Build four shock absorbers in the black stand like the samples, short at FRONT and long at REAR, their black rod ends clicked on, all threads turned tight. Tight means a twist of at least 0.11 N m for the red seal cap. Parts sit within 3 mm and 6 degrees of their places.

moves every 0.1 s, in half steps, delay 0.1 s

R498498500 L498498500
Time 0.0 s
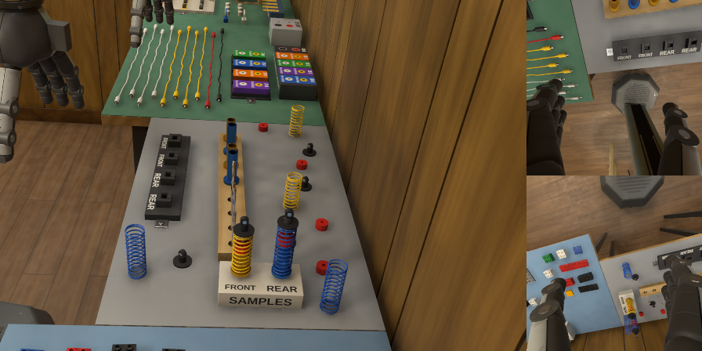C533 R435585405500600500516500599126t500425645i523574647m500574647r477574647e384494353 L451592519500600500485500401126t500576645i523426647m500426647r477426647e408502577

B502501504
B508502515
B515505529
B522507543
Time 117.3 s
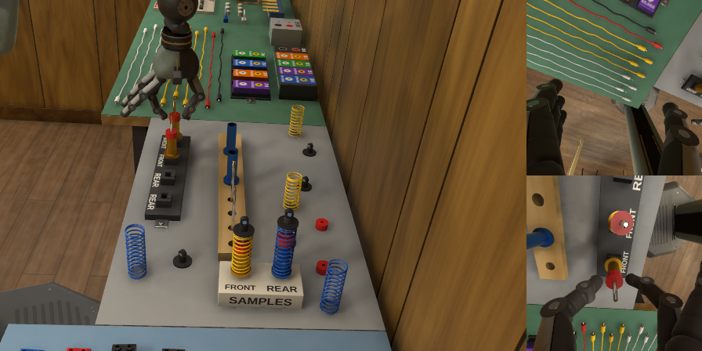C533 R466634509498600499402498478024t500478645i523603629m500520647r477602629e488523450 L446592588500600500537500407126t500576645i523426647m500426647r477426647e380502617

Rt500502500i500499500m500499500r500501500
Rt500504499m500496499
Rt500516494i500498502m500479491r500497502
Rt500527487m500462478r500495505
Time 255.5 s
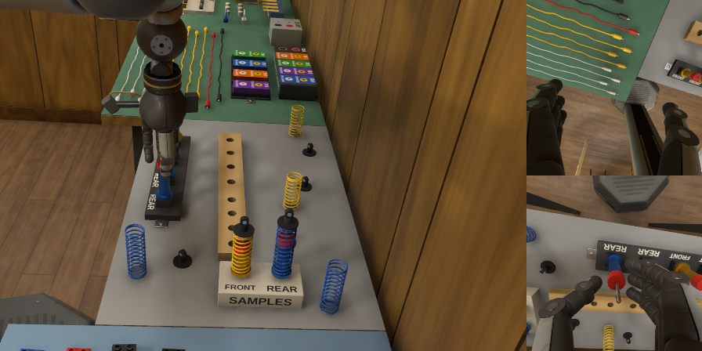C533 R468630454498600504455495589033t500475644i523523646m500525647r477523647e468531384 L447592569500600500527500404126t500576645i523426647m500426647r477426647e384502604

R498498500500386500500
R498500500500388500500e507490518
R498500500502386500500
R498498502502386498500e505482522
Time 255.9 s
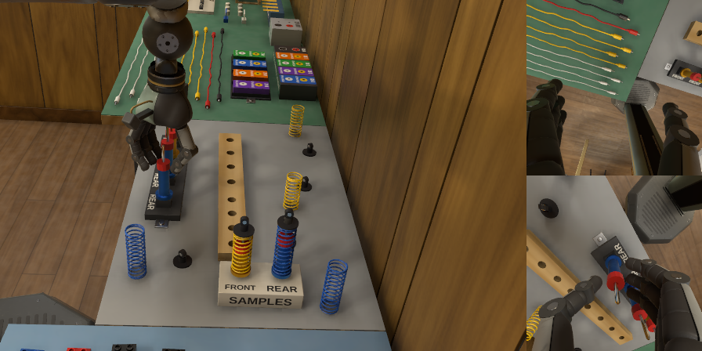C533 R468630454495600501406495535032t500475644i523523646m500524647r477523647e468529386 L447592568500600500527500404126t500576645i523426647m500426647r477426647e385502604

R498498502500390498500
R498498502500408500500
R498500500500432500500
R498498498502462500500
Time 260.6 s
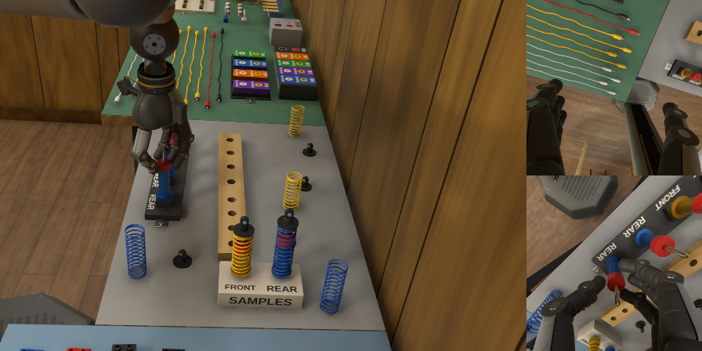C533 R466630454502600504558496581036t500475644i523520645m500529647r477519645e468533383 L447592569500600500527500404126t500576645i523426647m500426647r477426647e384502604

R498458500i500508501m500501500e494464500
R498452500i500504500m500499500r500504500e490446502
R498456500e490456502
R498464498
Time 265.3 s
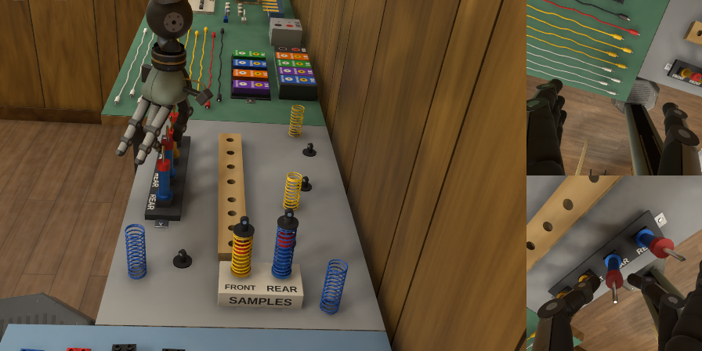C533 R467630473498600497447497415035t500472645i523602629m500525646r477600631e472516413 L447592569500600500527500404126t500576645i523426647m500426647r477426647e385502604

R498498496502498500500t500507500m500493500
Rt500510500m500490500
R498500496t500504499m500495499
Rt500514495i500496504m500480492r500501499
Rt500505498i500500501m500492497r500503497
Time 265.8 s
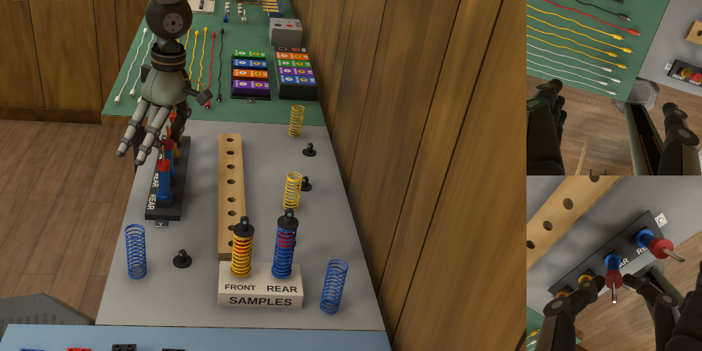C533 R467630473498600498448498415021t500479645i523602629m500518646r477600632e471516412 L447592569500600500527500404126t500576645i523426647m500426647r477426647e385502604

Rt500517494i500496504m500476490r500500499
Rt500528487i500496504m500462478r500498502
Rt500531483i500493506m500458472r500495504
Ri500493506m500458472r500495504
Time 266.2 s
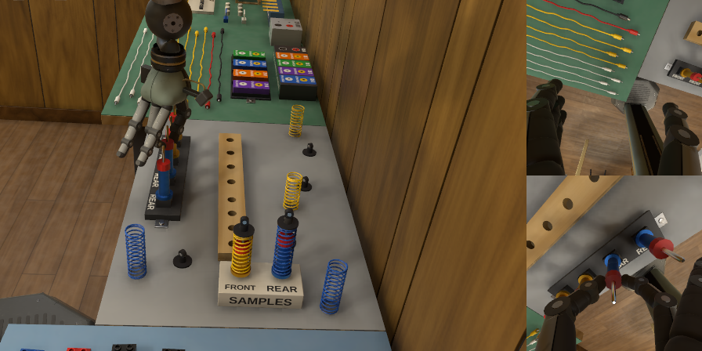C533 R467630473498600498448498415015t500482644i523598633m500515645r477596635e471516412 L447592569500600500527500404126t500576645i523426647m500426647r477426647e385502604

Ri500494505r500495504
R498500498500504498500t500529484i500495504r500495503
R498500498500524498500i500496502
R498500498500544500500r500497502
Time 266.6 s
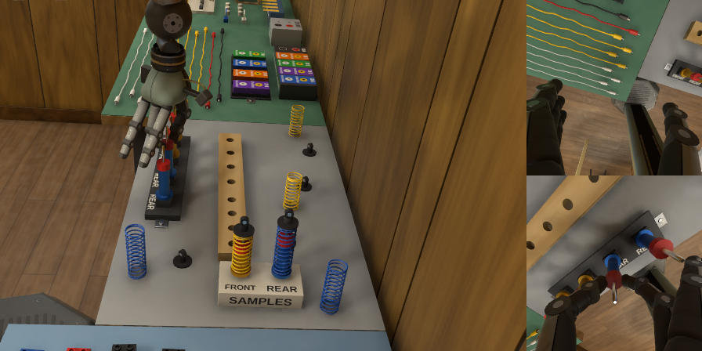C533 R467630473499600498447498415015t500483644i523592638m500515645r477591639e471516412 L447592569500600500527500404126t500576645i523426647m500426647r477426647e385502604

R500500498500546500500r500495503
R500500498500536500500
R500500498500520500500
hold
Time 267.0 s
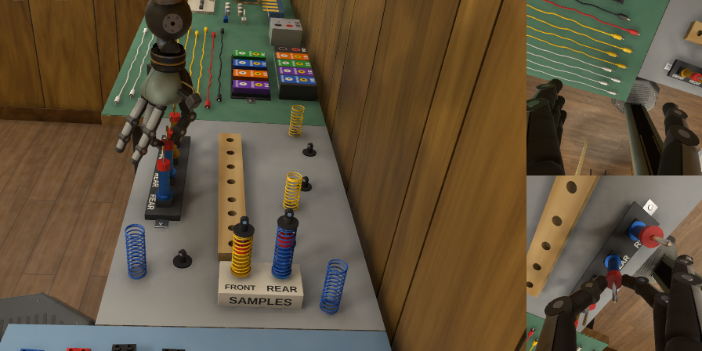C533 R467630472498600499423498436015t500483644i523584643m500515645r477585642e472519411 L447592569500600500527500404126t500576645i523426647m500426647r477426647e385502604

Rr500497501
hold
R498500498500506500500
R498500498500534500500r500496502
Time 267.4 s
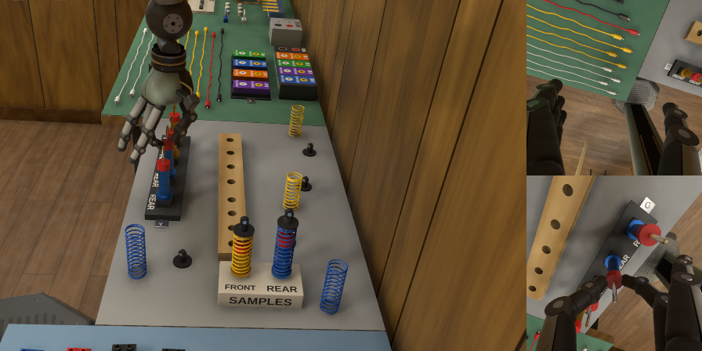C533 R467630472498600498421498438015t500483644i523584643m500515645r477582643e472519411 L447592569500600500527500404126t500576645i523426647m500426647r477426647e385502604

R498500498500564500500e502508494
R498500498500580500500
R496498498500582500500
R496498498500582500500
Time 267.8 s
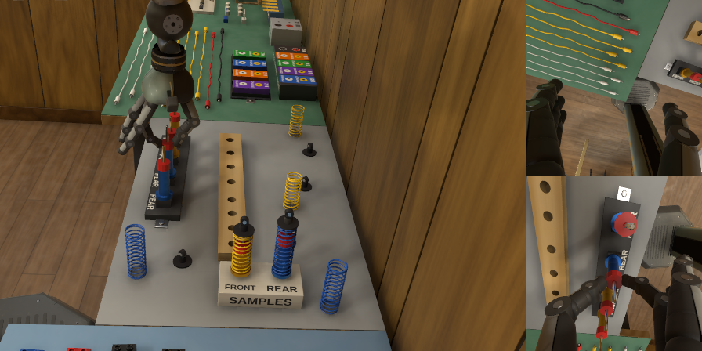C533 R467630473498600500402498480015t500483644i523584643m500515645r477579645e472520409 L447592569500600500527500404126t500576645i523426647m500426647r477426647e385502604

R498500498500580500500e504514490
R498500498500566500500
R498498498500548500500
R498498498500528500500
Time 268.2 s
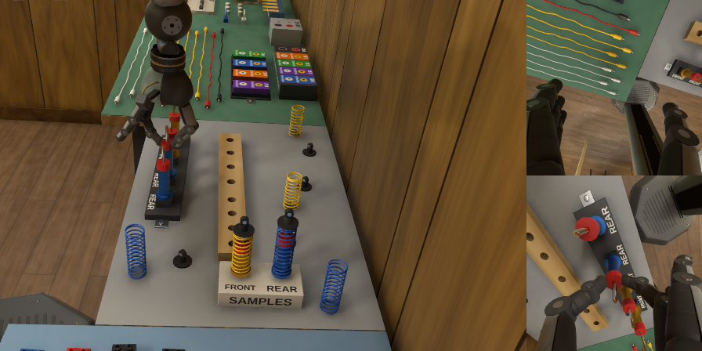C533 R467630472498600501407498536015t500483644i523584643m500515645r477579645e473524407 L447592569500600500527500404126t500576645i523426647m500426647r477426647e385502604

hold
hold
R496498498500518500500
R496498498500534500500
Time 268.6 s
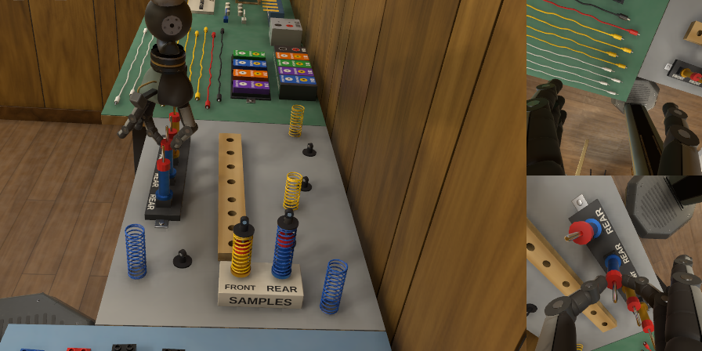C533 R467630472498600501410497544015t500483644i523584643m500515645r477579645e473524406 L447592569500600500527500404126t500576645i523426647m500426647r477426647e385502604

R498498498500534500500
R498498498500526500500
R498498498500514500500
hold
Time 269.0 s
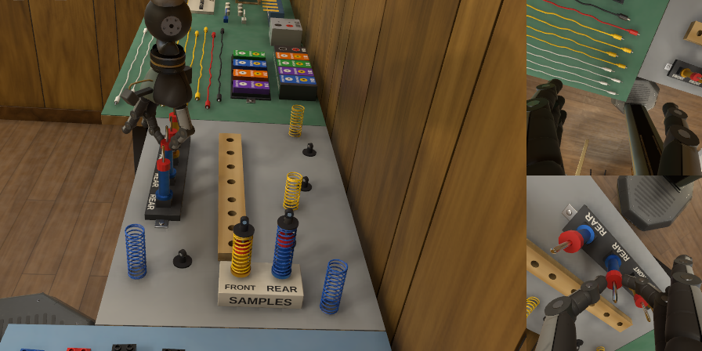C533 R467630472498600502420497560015t500483644i523584643m500515645r477579645e473526405 L447592569500600500527500404126t500576645i523426647m500426647r477426647e384502604

hold
R496500498t500523489i500504498m500466481r500499500
Rt500508497i500501499m500487495
Rt500499500i500499500m500500501r500501500
R498498498i500499501m500501500r500501500
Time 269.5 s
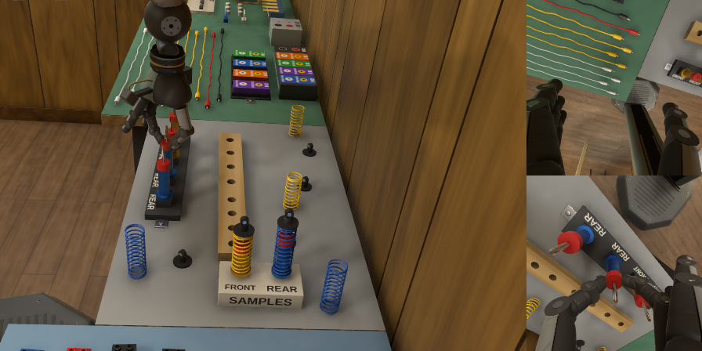C533 R466630472498600502420497560017t500482644i523585642m500516646r477578645e473526405 L447592569500600500527500404126t500576645i523426647m500426647r477426647e384502604

Ri500497502
Rt500500499m500500499
Rt500497500i500503499m500503500r500504498
R500496498t500493500i500510494m500507500r500511494
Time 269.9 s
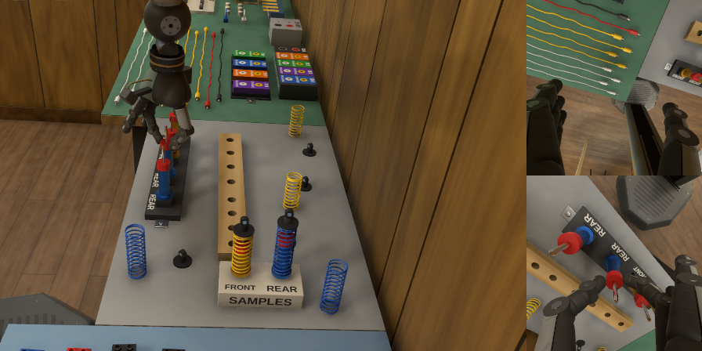C533 R466630472498600502420497560021t500480644i523583644m500518646r477579645e473526405 L447592569500600500527500404126t500576645i523426647m500426647r477426647e385502604

R498482498t500491501i500509494m500508500r500514492e494484506
R498466498500496500500t500494501i500511492m500505501r500513492
R498448494500470500500t500498501i500508494r500511492
R500438490500442500500i500513490r500509493
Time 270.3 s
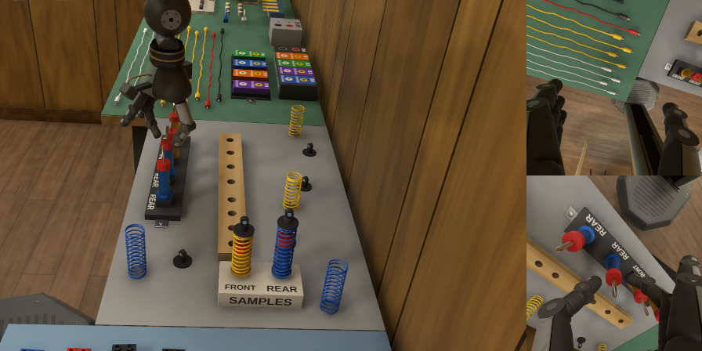C533 R466626472498600502419497559034t500473644i523590640m500525646r477592638e472522405 L447592569500600500527500404126t500576645i523426647m500426647r477426647e384502604

R501440484500420498500r500507494
R501448478500410500500r500505495e481460483
R501458472500408500500r500503497e479462479
R501464468500406500500i500503497e479466477
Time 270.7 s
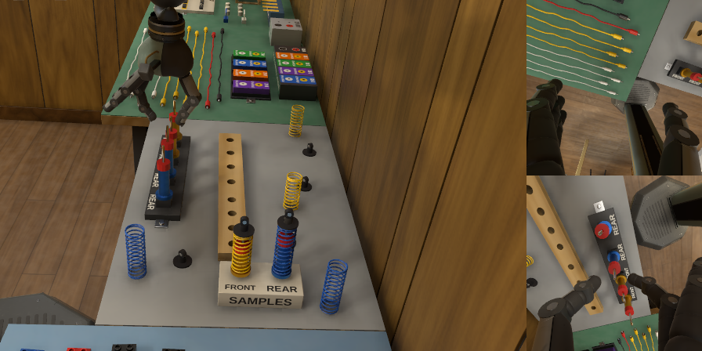C533 R467614469498600500400498509035t500473645i523600632m500526647r477600631e468514401 L447592569500600500527500404126t500576645i523426647m500426647r477426647e384502604

R500474464500406500500e481476475
R500482462500404500500e485486473
R500498462500406500500i500503497e489494474
R500516464500406500500e493500480
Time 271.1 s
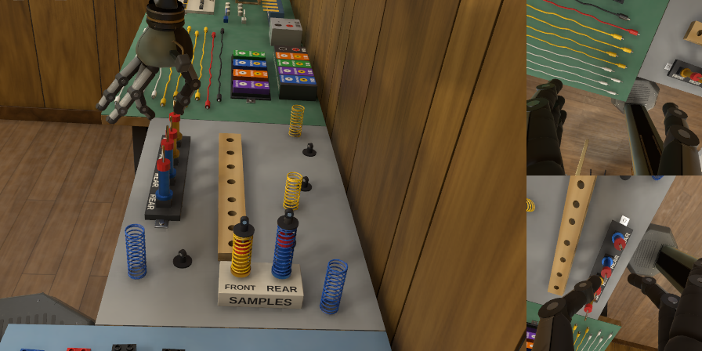C533 R467608461498600498424498435035t500473645i523600632m500526647r477602629e463508393 L447592569500600500527500404126t500576645i523426647m500426647r477426647e385502604

R501530472502406500500e500508490
R499540480502404500500
R497548486500404500500
R498554490500410498500
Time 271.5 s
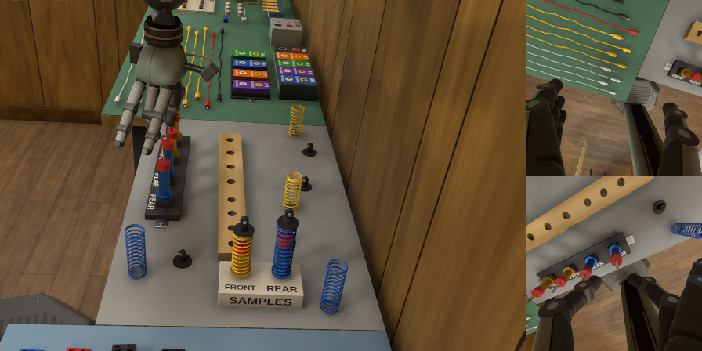C533 R467615456499600498485498401035t500473645i523600632m500526647r477602629e464510392 L447592569500600500527500404126t500576645i523426647m500426647r477426647e385502604

R498554496502434498500
R496552496500458500500
R496540498500480500500
R498526498
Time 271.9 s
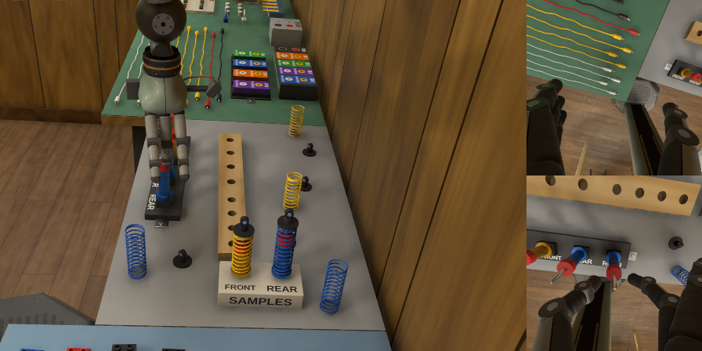C533 R467626455500600497527498404035t500473645i523600632m500526647r477602629e467515394 L447592569500600500527500404126t500576645i523426647m500426647r477426647e385502604

R498512500
hold
hold
hold
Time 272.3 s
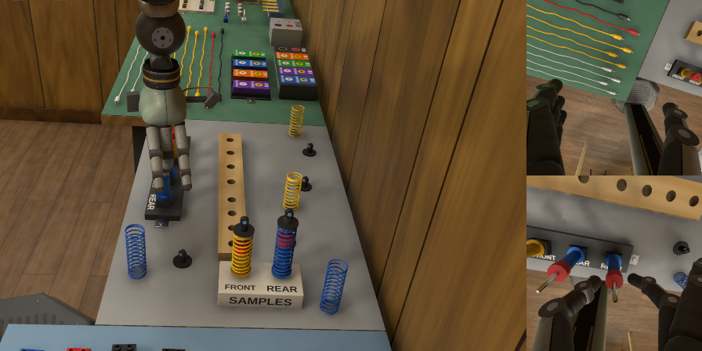C533 R467630455501600497530497404035t500473645i523600632m500526647r477602629e468518395 L447592569500600500527500404126t500576645i523426647m500426647r477426647e385502604

R500498498t500504500i500503497m500496500
R502496498t500507500m500492500
R500498498t500510500m500489500
Rt500505499i500502498m500493498r500500501
Rt500515495i500500499m500478491r500496503
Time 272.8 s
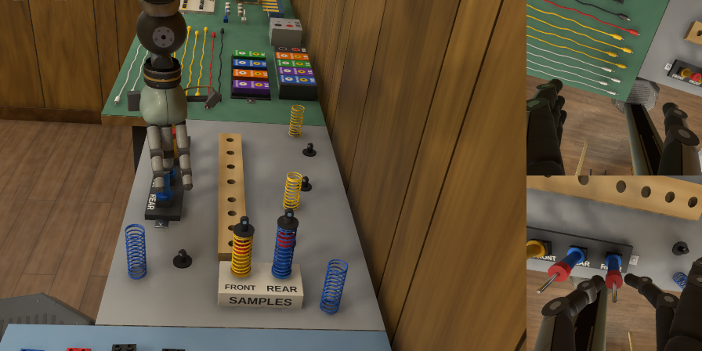C533 R468630455501600498529498404021t500480645i523600632m500518647r477602629e468518395 L447592569500600500527500404126t500576645i523426647m500426647r477426647e385502604

Rt500525488i500498502m500464479r500494505
Rt500532483i500496503m500457471r500492507
Ri500495504r500494504
Ri500495504m500457471r500496503
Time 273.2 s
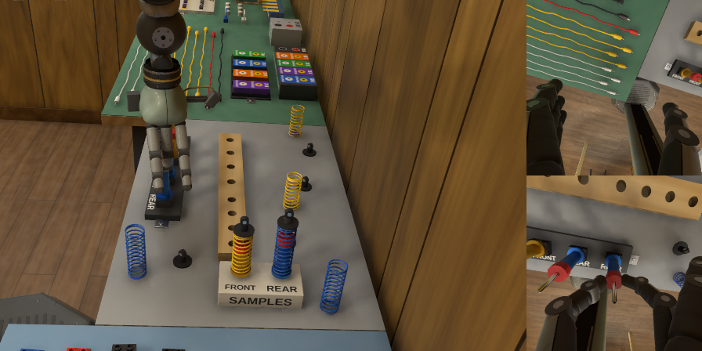C533 R468630455501600498529497404015t500482644i523595635m500515645r477594637e468518395 L447592569500600500527500404126t500576645i523426647m500426647r477426647e385502604

Ri500494504r500497502
Ri500496503r500495503
R498500498500504500500r500497502
R500500498500530500500i500497502r500497502
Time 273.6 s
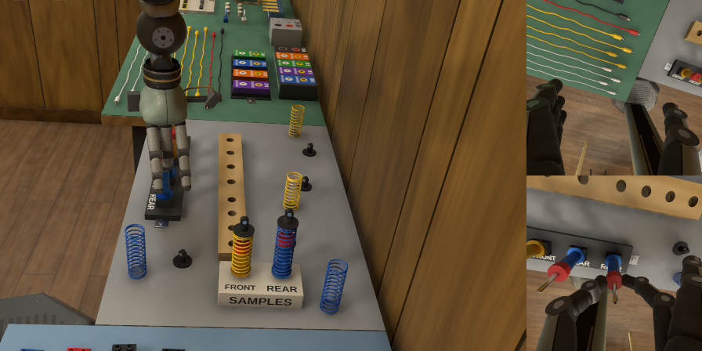C533 R468630455501600498529497404015t500483644i523590639m500515645r477589640e468518395 L447592569500600500527500404126t500576645i523426647m500426647r477426647e385502604

R500498498500556500500i500499501r500496502
R498498498500556500500r500497501
R498500498500544500500
R498500500500524500500r500497502
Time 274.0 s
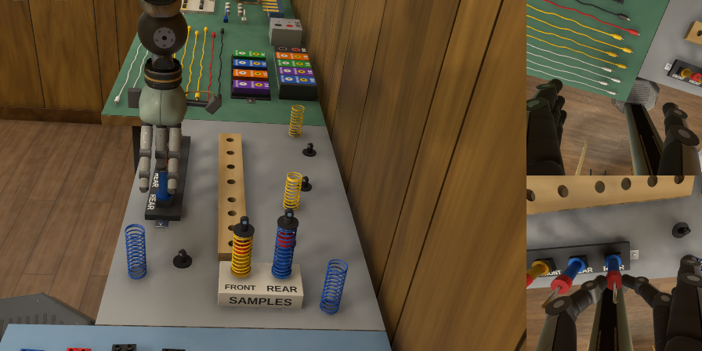C533 R468630455500600498499498400015t500483644i523589640m500515645r477585642e469519393 L447592569500600500527500404126t500576645i523426647m500426647r477426647e385502604

Rr500495503
hold
Rr500498501
R498498498500506500500
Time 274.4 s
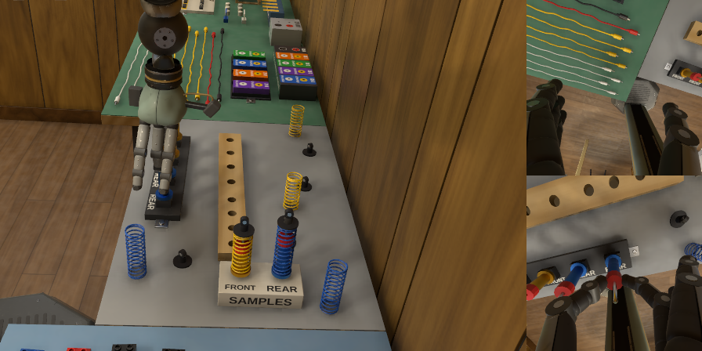C533 R468630455499600498488498401015t500483644i523588641m500515645r477581644e469520393 L447592569500600500527500404126t500576645i523426647m500426647r477426647e385502604

R498498498500534500500
R500500498500566500500
R500500498500580500500e500508494
R498498498500582500500
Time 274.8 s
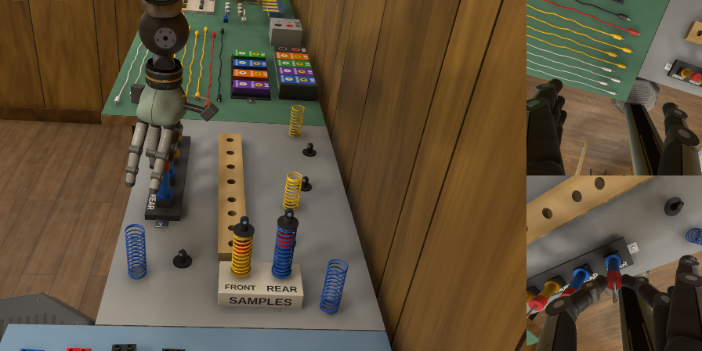C533 R468630455499600498463497407015t500483644i523588641m500515645r477581644e469521392 L447592569500600500527500404126t500576645i523426647m500426647r477426647e385502604

R498498498498582498500
R498498498498580500500
R498498498500568500500
R500498498500550500500
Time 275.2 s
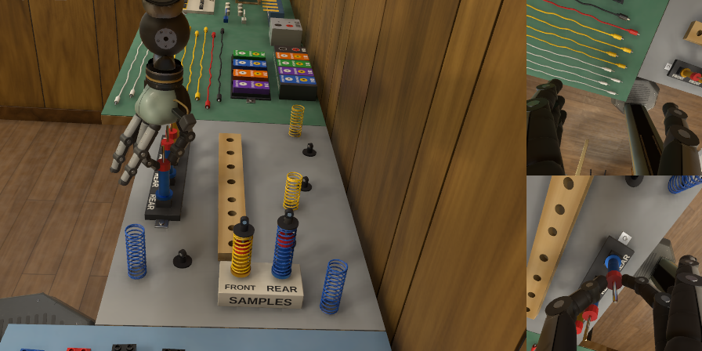C533 R468630454498600498417497445015t500483644i523588641m500515645r477581644e469523391 L447592569500600500527500404126t500576645i523426647m500426647r477426647e384502604

R500498498500528500500
hold
hold
hold
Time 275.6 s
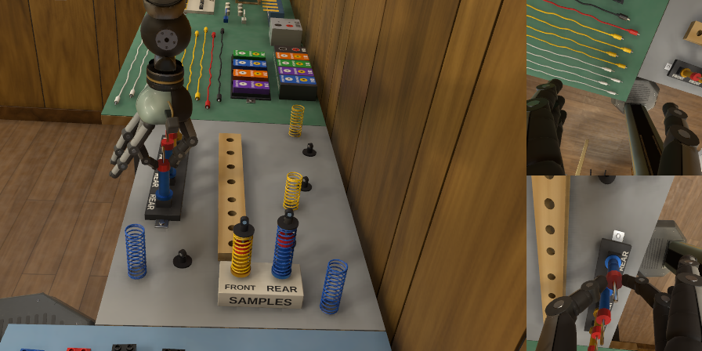C533 R468630454497600499406497465015t500483644i523588641m500516645r477581644e469524390 L447592569500600500527500404126t500576645i523426647m500426647r477426647e384502604

hold
R498498500500516498500e500494502
R498498500500530498500
R498498498500524500500
hold
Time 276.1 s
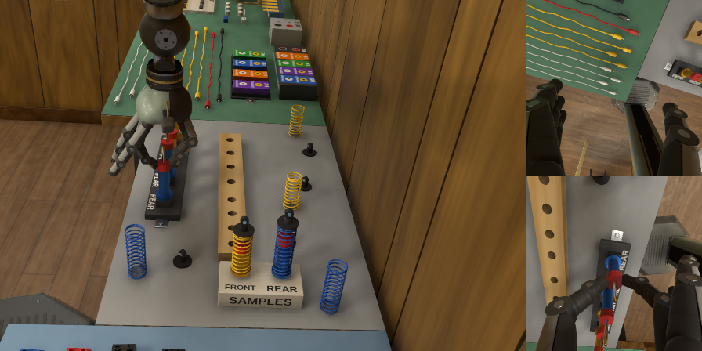C533 R467630454498600499403498477015t500483644i523588641m500516645r477581644e469524390 L447592569500600500527500404126t500576645i523426647m500426647r477426647e384502604

hold
Rt500530483m500457472
hold
R498498500500510500500
R498498500500516500500
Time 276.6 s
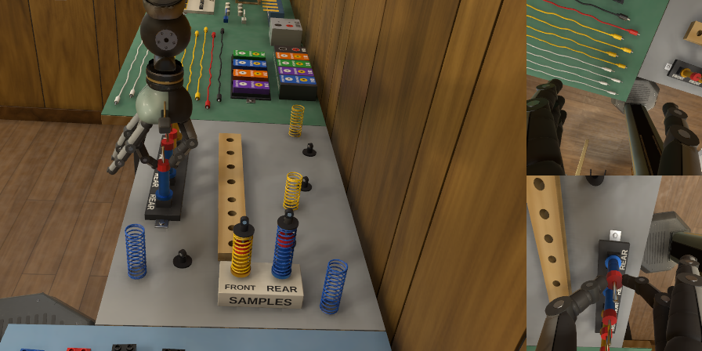C533 R468630454497600499402497479015t500483644i523588641m500516646r477581644e469524390 L447592569500600500527500404126t500576645i523426647m500426647r477426647e384502604

R498498498500512498500
hold
hold
R498500498t500523488m500466481
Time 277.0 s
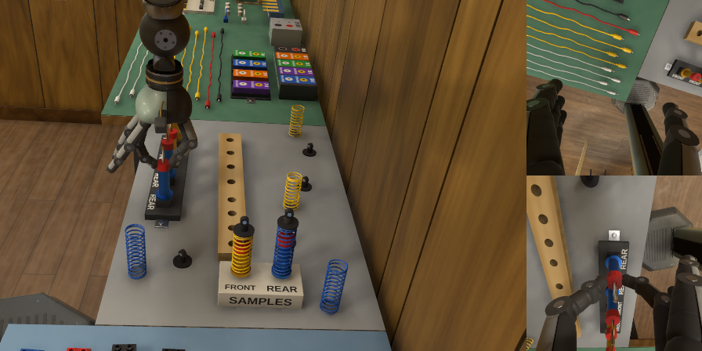C533 R468630454498600499401498485016t500483644i523588641m500516646r477581644e469524389 L447592568500600500527500404126t500576645i523426647m500426647r477426647e384502604

Rt500508497i500501500m500487496
Rt500499500m500500501
Rm500501500
hold
R500500500t500500499i500499501m500500499
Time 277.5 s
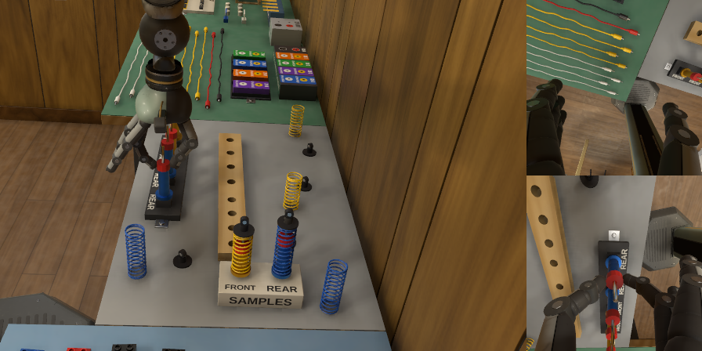C533 R468630454498600499401498486020t500481644i523588641m500519647r477581644e469525389 L447592569500600500527500404126t500576645i523426647m500426647r477426647e384502604

Rt500497500i500498502m500501500
R498496500t500492500i500504497m500506500r500507496
R498482498t500487501i500509494m500512500r500512492
R498464498t500487501m500514500r500513492
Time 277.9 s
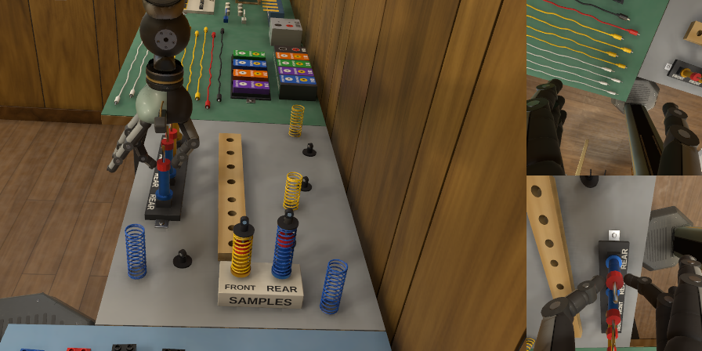C533 R468628454498600499401498486031t500475644i523590639m500524647r477586641e468524389 L447592569500600500527500404126t500576645i523426647m500426647r477426647e384502604

R498442498i500510492m500510500r500513491
R506428500i500508493m500505500r500511492
R540436504m500501500r500508494e488464499
R577452511500500502500e497472514
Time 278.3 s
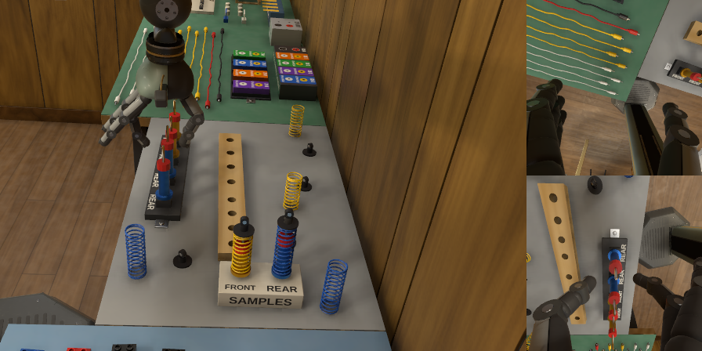C533 R469616454498600500401498486049t500466645i523599632m500533647r477599632e466519387 L446592568500600500527500404126t500576645i523426647m500426647r477426647e384502604

R599476514i500502498r500502498e507488530
R611496513r500502498e516502541
R613510513e522512551
R611518513500500500500r500503497e525516559
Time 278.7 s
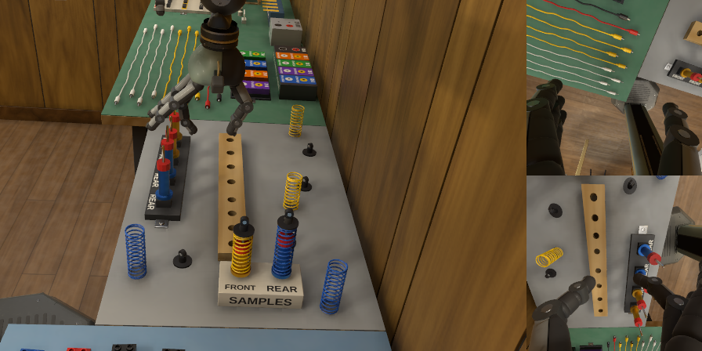C533 R495613458496600499401496486050t500466645i523602629m500533647r477600631e468516395 L447592569500600500527500404126t500576645i523426647m500426647r477426647e385502604

R605526513e525520567
R601530511
R593536512500500498500
R578540508
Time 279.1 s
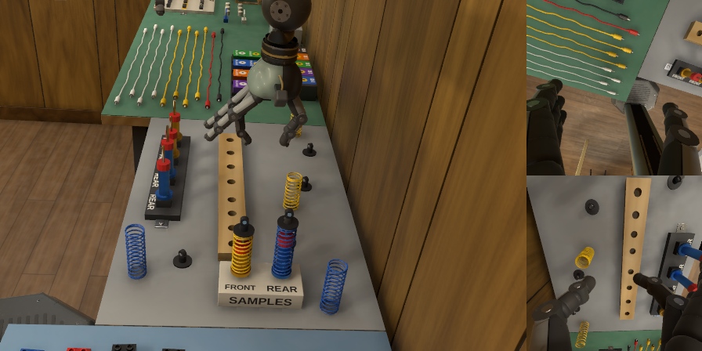C533 R514618460496600499401495486050t500466645i523602629m500533647r477600631e472519405 L447592569500600500527500404126t500576645i523426647m500426647r477426647e384502604

R558542507
R540538504
R520532501
R508524500
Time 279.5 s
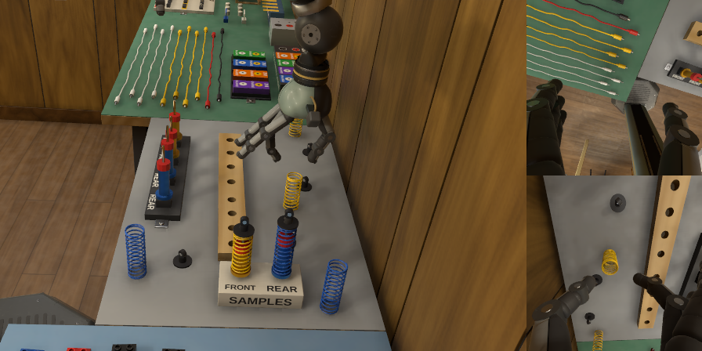C533 R527628462496600499401496486050t500466645i523602629m500533647r477600631e475528418 L447592569500600500527500404126t500576645i523426647m500426647r477426647e384502604

hold
R498502498500500500500
hold
hold
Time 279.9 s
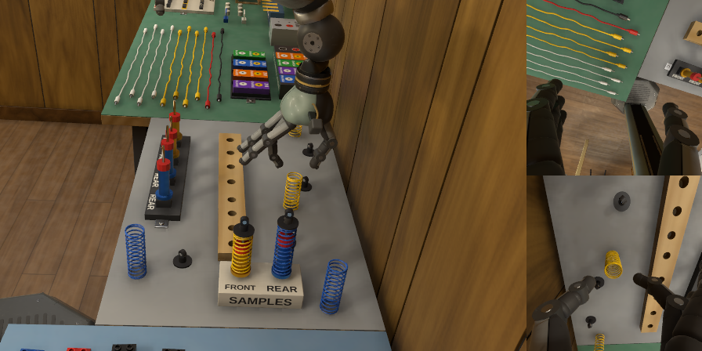C533 R527629462496600499401496486050t500466645i523602629m500533647r477600631e475529418 L447592569500600500527500404126t500576645i523426647m500426647r477426647e384502604

R496512498t500502500m500498500r500502498
R496526498t500505500m500495500
R496534496e506538504
R498534498t500505500m500495500e504534504
